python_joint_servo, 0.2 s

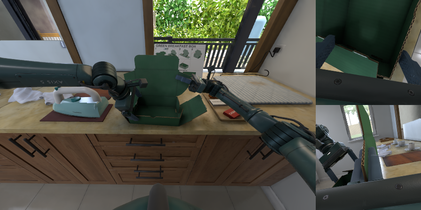R joints 68 31 -60 56 -7 69 -94, 605 -96 1081, 4 95 31, 100 -4 1, 3. L joints 117 41 -111 114 -95 56 -19, 498 94 983, 46 -27 -85, -87 4 -48, 108. Torso joints 324. Base. Head 0 36. Camera 116 0 1268, 81 0 -59, 0 -100 0
right.servo_j([1.187, 0.544, -1.053, 0.976, -0.128, 1.198, -1.640])
right.gripper.move(0.003)
left.servo_j([2.039, 0.709, -1.929, 1.983, -1.662, 0.979, -0.339])
left.gripper.move(0.108)
torso.move(0.324)
base.move(0.000, 0.000, 0.000)
head.move(0.002, 0.628)

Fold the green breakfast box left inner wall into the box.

right.servo_j([1.186, 0.537, -1.055, 0.961, -0.129, 1.215, -1.640])
right.gripper.move(0.000)
left.servo_j([2.037, 0.707, -1.927, 1.977, -1.660, 0.977, -0.344])
